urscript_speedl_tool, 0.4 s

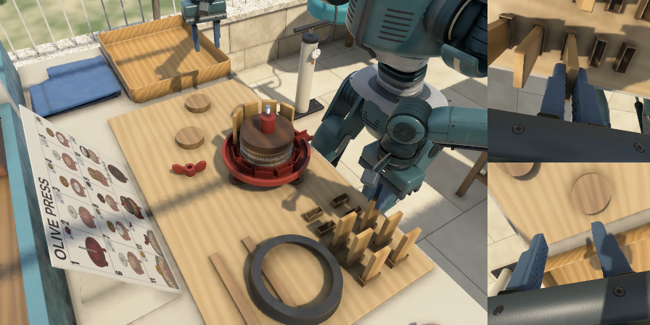R -109 472 929, 0 100 0, -94 0 -35, 47. L 269 575 450, 1 100 0, -50 1 87, 9. Base. Camera 694, -1 71 70, 100 1 0

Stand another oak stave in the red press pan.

speedl(in_tool([0.000, 0.000, 0.000, 0.00, 0.00, 0.00]), a=5) # right
rq_move(146) # right
speedl(in_tool([0.056, 0.103, -0.133, -0.02, 0.00, -0.43]), a=5) # left
rq_move(255) # left
set_base([0.000, 0.000, 0.000])
